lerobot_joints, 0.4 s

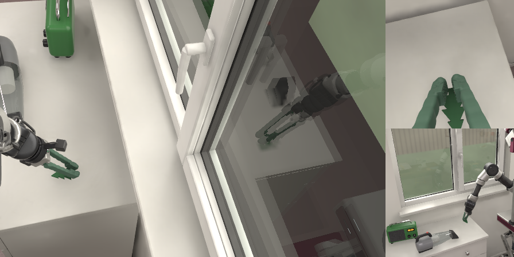R joints -69 41 7 113 -68 37 -46, 299 460 64, 50 1 -86, 0 -100 -1, 6. Torso joints 261. Camera 297 -119 1174, 29 49 -83, 95 -28 16
{"j1.pos": -68.7, "j2.pos": 40.7, "j3.pos": 7.2, "j4.pos": 113.3, "j5.pos": -68.4, "j6.pos": 37.3, "j7.pos": -46.0, "grip.pos": 7, "t1.pos": 261.2}

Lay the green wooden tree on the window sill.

{"j1.pos": -61.0, "j2.pos": 32.1, "j3.pos": 12.7, "j4.pos": 109.7, "j5.pos": -58.0, "j6.pos": 43.7, "j7.pos": -63.5, "grip.pos": 6, "t1.pos": 261.2}
